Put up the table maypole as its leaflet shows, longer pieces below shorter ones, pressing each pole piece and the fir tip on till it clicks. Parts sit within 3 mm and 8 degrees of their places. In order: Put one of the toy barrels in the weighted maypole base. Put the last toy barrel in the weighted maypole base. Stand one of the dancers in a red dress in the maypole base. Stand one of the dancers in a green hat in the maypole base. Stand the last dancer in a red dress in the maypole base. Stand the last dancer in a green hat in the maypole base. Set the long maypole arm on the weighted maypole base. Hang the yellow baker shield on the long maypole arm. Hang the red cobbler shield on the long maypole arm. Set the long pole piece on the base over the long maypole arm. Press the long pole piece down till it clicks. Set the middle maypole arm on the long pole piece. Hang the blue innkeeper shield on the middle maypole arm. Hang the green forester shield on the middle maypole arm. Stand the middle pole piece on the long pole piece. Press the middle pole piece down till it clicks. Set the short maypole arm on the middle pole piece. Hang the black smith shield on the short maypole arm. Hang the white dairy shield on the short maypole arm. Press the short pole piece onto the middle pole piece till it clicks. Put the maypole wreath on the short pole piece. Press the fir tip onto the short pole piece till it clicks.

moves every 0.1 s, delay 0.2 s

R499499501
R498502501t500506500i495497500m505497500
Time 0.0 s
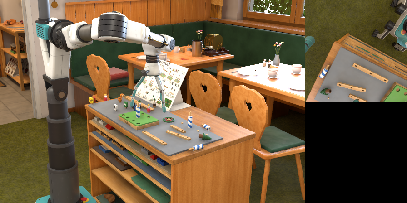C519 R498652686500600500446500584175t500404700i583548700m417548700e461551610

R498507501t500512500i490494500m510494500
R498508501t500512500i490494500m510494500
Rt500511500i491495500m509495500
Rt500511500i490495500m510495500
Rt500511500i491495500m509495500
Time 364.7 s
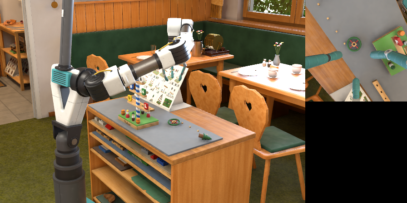C519 R526646780500600501411500546064t500462700i533519699m467519699e525591692

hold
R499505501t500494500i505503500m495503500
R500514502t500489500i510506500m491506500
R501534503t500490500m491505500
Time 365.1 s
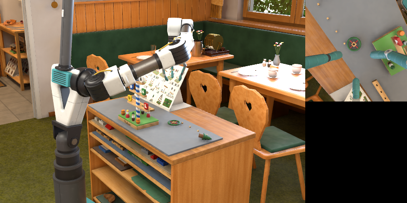C519 R526646780500600501411499546066t500460700i534520699m465520699e525591692

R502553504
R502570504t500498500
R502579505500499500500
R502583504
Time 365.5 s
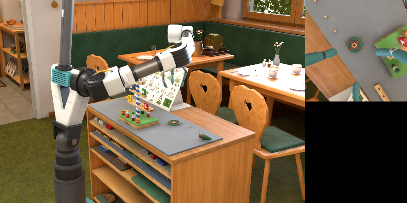C519 R527661781500600500411500546086t500451700i543525699m457525699e527597692

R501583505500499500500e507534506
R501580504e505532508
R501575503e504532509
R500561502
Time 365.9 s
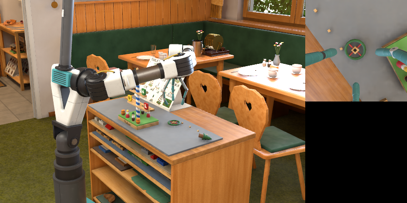C519 R528688783499600500411500545086t500450700i543525699m457525699e530608694

R499546501500499499500
R499527500
hold
hold
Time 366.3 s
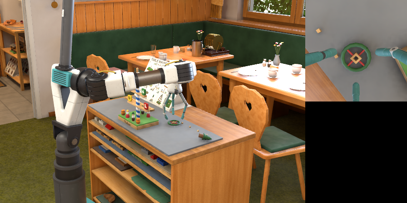C519 R529706783500600500410500544087t500450700i543525699m457525699e531616696

hold
hold
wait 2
R498505500
R498511501
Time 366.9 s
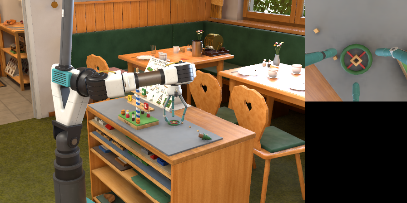C519 R529707783500600500410500544087t500450700i543525699m457525699e531616696

R498515500
R499513500
R499508500
R499503500
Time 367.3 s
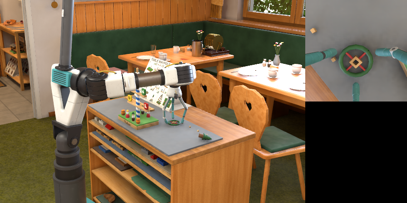C519 R528711783500600500410500544087t500450700i543525699m457525699e531618696

hold
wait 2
R499500500
R499501500
hold
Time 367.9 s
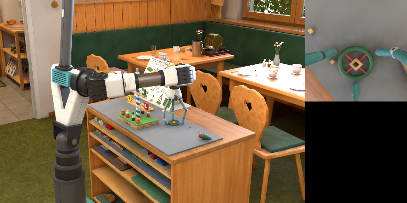C519 R529713783500600500410500544087t500450700i543525699m457525699e531619696

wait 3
Rt500503500i498499500m503499500
Rt500508500i493496500m507496500
Rt500502500i497499500m503499500
Rt500506499i491495499m509495499
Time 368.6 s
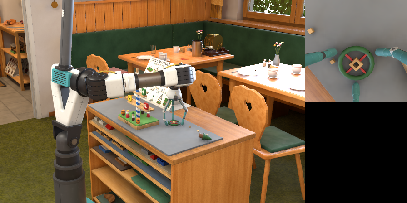C519 R529713783500600500410500544085t500452700i543525699m457524699e531619696

Rt500506499i490494499m510495499
Rt500507499
Rt500507500i492495500m508495500
hold
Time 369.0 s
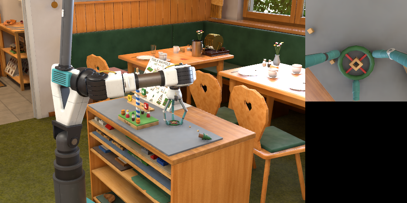C519 R529713783500600500410500544071t500458699i536521699m464521699e531619696

hold
Rt500506499m508495499
Ri492496499
hold
R499498500
R499494500
R500487499
R508481496
R520479490
R533483484
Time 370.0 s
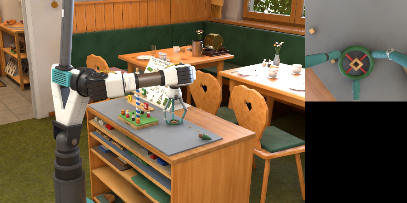C519 R529710783500600500410500544070t500458699i536521699m464521699e531618696

R540491480
R537499482
R528507486500499500500
R516509492
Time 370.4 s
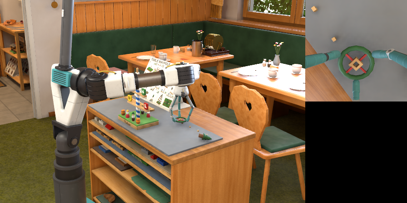C519 R541706778500600500410500544070t500458699i536521699m464521699e532618690

hold
R502502498
hold
hold
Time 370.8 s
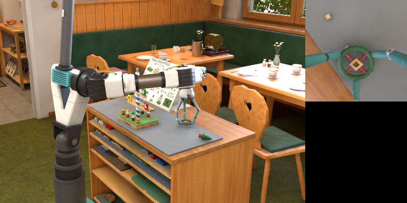C519 R545709776500600500410500543070t500458699i536521699m464521699e532619689

hold
hold
hold
R498498501
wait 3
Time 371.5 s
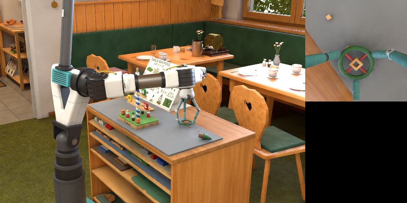C519 R545709776500600500410500543070t500458699i536521699m464521699e532619689

hold
R498500500
R498501500
R498503500
R498503500
hold
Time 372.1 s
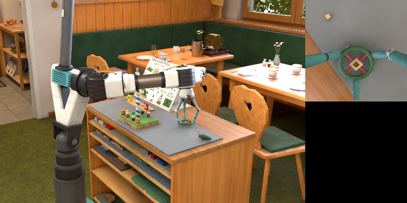C519 R545710776500600500410500543070t500458699i536521699m464521699e532620689

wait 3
R499499499t500503500i496498500m504498500
Rt500499500i500500501m500500501
Ri501500500m499500500
Rt500498500i501501500m499500500
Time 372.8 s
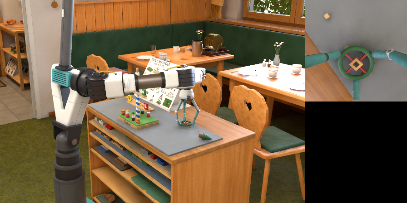C519 R545711776500600500410500543071t500458699i536522700m463522700e532620689

Rt500498500i502501499m498501499
Rt500497500i503501500
Rt500497500i503501500m498502500
Rm498501500
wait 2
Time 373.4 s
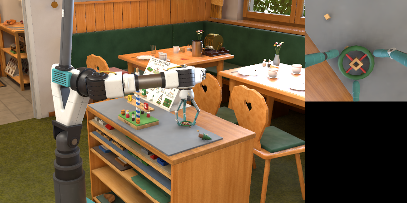C519 R545711776500600500410500543080t500453699i540523700m459524699e532620689

R498499500
R498501500
R499502500
hold
R499500500
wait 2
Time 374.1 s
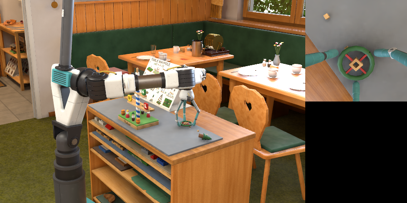C519 R545712776500600500410500543080t500453699i540523700m459524699e532620689

Rt500505500i496497500m504497500
hold
Rt500505500i496497500m504498500
Rt500501500i499500500m504498500
Rt500504499i495497499m505497499
